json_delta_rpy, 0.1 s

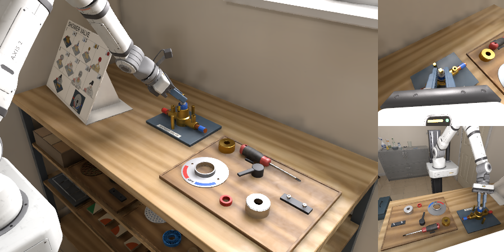R 714 88 114, 64 -33 -70, -46 -89 -1, 17. Base. Camera -15 -664 639, 61 60 -52, 70 -72 -1

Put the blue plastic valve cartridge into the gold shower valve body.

{"arm": {"position": {"x": 0.0, "y": 0.1, "z": -1.6}, "grip": 0.00}}
